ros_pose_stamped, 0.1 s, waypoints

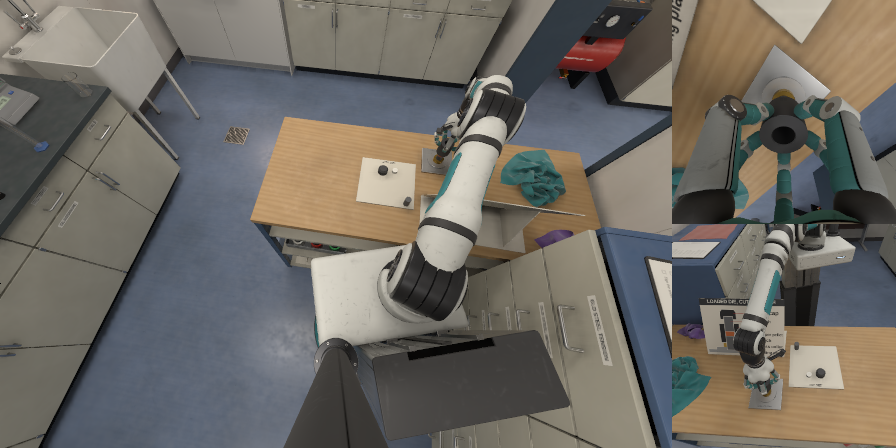R 649 -399 125, 0 0 -100, 81 -59 0, 48, tips 0 -33 146, 31 -10 146, 18 26 146, -18 25 146, -31 -9 146. Base. Camera 2 175 934, 40 -6 -92, -15 -99 0
pose: {position: {x: 0.6490, y: -0.3990, z: 0.1248}, orientation: {x: 0.890, y: 0.455, z: 0.002, w: 0.000}}
gripper: {position: 0.0478}
thumb: {thumb_x: 0.0000, thumb_y: -0.0330, thumb_z: 0.1463}
index: {index_x: 0.0313, index_y: -0.0102, index_z: 0.1457}
middle: {middle_x: 0.0183, middle_y: 0.0258, middle_z: 0.1460}
ring: {ring_x: -0.0183, ring_y: 0.0252, ring_z: 0.1456}
little: {little_x: -0.0313, little_y: -0.0094, little_z: 0.1461}
base: {forward: 0.0000, left: 0.0000, turn_left: 0.000}

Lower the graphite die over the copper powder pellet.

pose: {position: {x: 0.6485, y: -0.3979, z: 0.1254}, orientation: {x: 0.890, y: 0.456, z: 0.002, w: 0.001}}
gripper: {position: 0.0334}
thumb: {thumb_x: 0.0000, thumb_y: -0.0136, thumb_z: 0.1374}
index: {index_x: 0.0075, index_y: -0.0024, index_z: 0.1339}
middle: {middle_x: 0.0022, middle_y: 0.0024, middle_z: 0.1316}
ring: {ring_x: -0.0033, ring_y: 0.0051, ring_z: 0.1336}
little: {little_x: -0.0053, little_y: -0.0023, little_z: 0.1331}
base: {forward: -0.0005, left: 0.0001, turn_left: 0.000}
